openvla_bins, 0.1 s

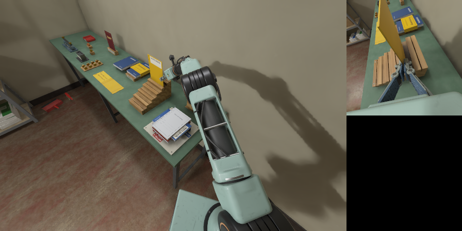R -75 -256 945, -52 4 85, 72 -52 46, 1. Base. Head 16 50. Camera 759, 0 -64 -77

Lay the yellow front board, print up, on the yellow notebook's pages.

130 131 119 120 121 136 0 128 128 128 128 128
